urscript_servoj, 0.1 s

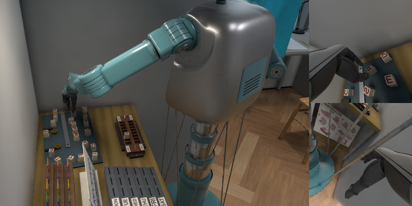R joints -32 29 -29 121 5 -49 -2, 161 -151 -5, -11 -10 -99, 76 63 -15, 96, tips 15 -12 123, 21 106 124, 4 106 125. L joints 40 54 -64 76 47 -32 30, 515 384 63, 0 -1 -100, -100 6 0, 14, tips 15 -26 125, 16 -68 125, 6 -43 74. Torso joints 431. Base. Camera -578 987 869, 57 -63 -53, -71 -70 7
servoj([-0.5544, 0.4997, -0.5022, 2.1060, 0.0840, -0.8506, -0.0271]) # right
rq_move(0) # right
set_thumb([0.015, -0.012, 0.123]) # right
set_index([0.021, 0.106, 0.124]) # right
set_middle([0.004, 0.106, 0.125]) # right
servoj([0.7038, 0.9445, -1.1087, 1.3309, 0.8171, -0.5516, 0.5266]) # left
rq_move(217) # left
set_thumb([0.015, -0.026, 0.125]) # left
set_index([0.016, -0.068, 0.125]) # left
set_middle([0.006, -0.043, 0.074]) # left
set_torso([0.431])
set_base([0.000, 0.000, 0.0000])

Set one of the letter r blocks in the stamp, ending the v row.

servoj([0.6991, 0.9255, -1.0945, 1.3216, 0.7567, -0.5760, 0.5750]) # left
set_thumb([0.015, -0.026, 0.124]) # left
set_index([0.015, -0.067, 0.125]) # left
set_base([0.000, 0.000, 0.0004])
